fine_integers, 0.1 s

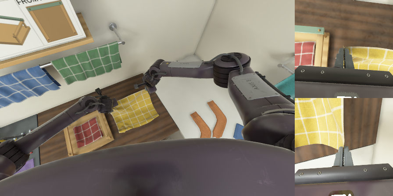R 588 -70 944, 32 11 -94, 88 32 34, 2. L 492 187 942, 44 16 -88, 34 -94 0, 2. Base. Head -8 60. Camera 123 -8 1636, 49 -7 -87, -14 -99 0
58803,-6955,94399,16741,23796,4202,175,49232,18714,94232,-29273,-5134,-7341,195,0,0,0,-1384,10489

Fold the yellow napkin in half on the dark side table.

59115,-6874,95405,16590,23799,4389,284,49569,18842,94906,-29272,-5149,-7339,293,5,5,-3,-1384,10486
